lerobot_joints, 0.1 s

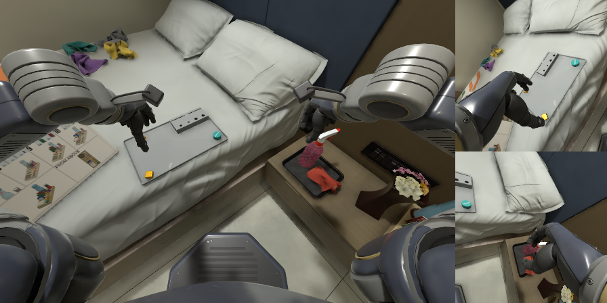R joints 64 95 -61 126 77 -97 67, 403 -215 429, -1 1 -100, 99 -14 -1, 35, tips 15 21 125, 23 72 126, 6 72 126, -10 40 66, -21 40 59. L joints 63 94 -60 127 76 -99 68, 401 212 428, 0 0 -100, -99 -14 0, 78, tips 15 2 124, 22 -97 126, 6 -86 124, -10 -41 66, -22 -39 60. Torso joints 257. Base. Head 0 54. Camera 105 0 756, 58 0 -81, 0 -100 0
{"right_j1.pos": 63.7, "right_j2.pos": 95.4, "right_j3.pos": -61.0, "right_j4.pos": 126.1, "right_j5.pos": 76.8, "right_j6.pos": -97.3, "right_j7.pos": 67.5, "right_grip.pos": 37, "right_thumb_x.pos": 14.7, "right_thumb_y.pos": 21.5, "right_thumb_z.pos": 124.7, "right_index_x.pos": 23.2, "right_index_y.pos": 71.9, "right_index_z.pos": 125.6, "right_middle_x.pos": 6.2, "right_middle_y.pos": 71.8, "right_middle_z.pos": 125.7, "right_ring_x.pos": -9.8, "right_ring_y.pos": 40.5, "right_ring_z.pos": 66.0, "right_little_x.pos": -21.5, "right_little_y.pos": 39.6, "right_little_z.pos": 59.2, "left_j1.pos": 62.6, "left_j2.pos": 94.4, "left_j3.pos": -60.5, "left_j4.pos": 127.2, "left_j5.pos": 75.5, "left_j6.pos": -98.8, "left_j7.pos": 68.0, "left_grip.pos": 81, "left_thumb_x.pos": 14.8, "left_thumb_y.pos": 1.9, "left_thumb_z.pos": 124.3, "left_index_x.pos": 22.1, "left_index_y.pos": -96.7, "left_index_z.pos": 125.7, "left_middle_x.pos": 6.1, "left_middle_y.pos": -85.6, "left_middle_z.pos": 123.9, "left_ring_x.pos": -10.1, "left_ring_y.pos": -40.6, "left_ring_z.pos": 66.0, "left_little_x.pos": -21.6, "left_little_y.pos": -38.7, "left_little_z.pos": 59.8, "t1.pos": 257.4, "forward.pos": 0.0, "left.pos": 0.0, "turn_left.pos": 0.0, "pan.pos": -0.1, "tilt.pos": 54.4}

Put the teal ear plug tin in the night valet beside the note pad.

{"right_j1.pos": 63.7, "right_j2.pos": 95.4, "right_j3.pos": -61.0, "right_j4.pos": 126.1, "right_j5.pos": 76.8, "right_j6.pos": -97.3, "right_j7.pos": 67.5, "right_grip.pos": 37, "right_thumb_x.pos": 14.7, "right_thumb_y.pos": 20.8, "right_thumb_z.pos": 124.7, "right_index_x.pos": 23.2, "right_index_y.pos": 72.0, "right_index_z.pos": 125.6, "right_middle_x.pos": 6.2, "right_middle_y.pos": 71.7, "right_middle_z.pos": 125.7, "right_ring_x.pos": -9.9, "right_ring_y.pos": 40.5, "right_ring_z.pos": 66.2, "right_little_x.pos": -21.2, "right_little_y.pos": 39.5, "right_little_z.pos": 58.6, "left_j1.pos": 62.6, "left_j2.pos": 94.4, "left_j3.pos": -60.4, "left_j4.pos": 127.2, "left_j5.pos": 75.5, "left_j6.pos": -98.8, "left_j7.pos": 68.0, "left_grip.pos": 74, "left_thumb_x.pos": 14.8, "left_thumb_y.pos": 11.6, "left_thumb_z.pos": 123.3, "left_index_x.pos": 15.5, "left_index_y.pos": -104.8, "left_index_z.pos": 123.6, "left_middle_x.pos": 5.9, "left_middle_y.pos": -45.4, "left_middle_z.pos": 82.5, "left_ring_x.pos": -10.2, "left_ring_y.pos": -40.6, "left_ring_z.pos": 66.1, "left_little_x.pos": -21.3, "left_little_y.pos": -38.6, "left_little_z.pos": 59.8, "t1.pos": 257.4, "forward.pos": -0.1, "left.pos": -0.1, "turn_left.pos": 0.0, "pan.pos": -0.1, "tilt.pos": 54.4}
